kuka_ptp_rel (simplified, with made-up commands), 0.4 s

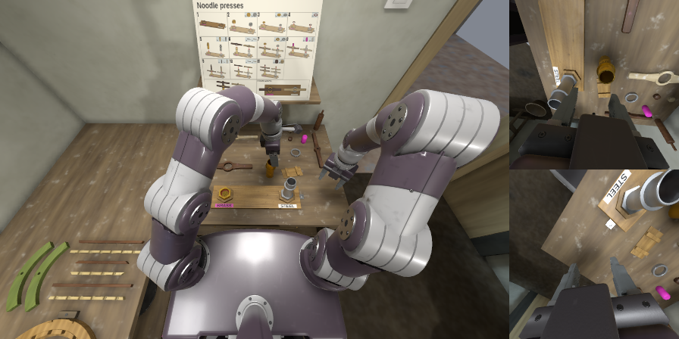R joints 20 5 27 114 -1 34 -159, 347 -296 150, -1 0 -100, 65 76 -1, 59. L joints -31 36 2 91 13 49 107, 440 -84 181, -3 -17 -98, 99 -11 -1, 59. Torso joints 645. Base. Head 0 57. Camera 12 -1 748, 54 0 -84, 0 -100 0

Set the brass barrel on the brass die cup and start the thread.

R: PTP_REL {A1 0.01, A2 -0.15, A3 0.03, A4 0.16, A5 0.00, A6 -0.08, A7 -0.01}
L: PTP_REL {A1 -0.84, A2 5.94, A3 0.30, A4 -4.80, A5 -8.91, A6 1.25, A7 9.44}
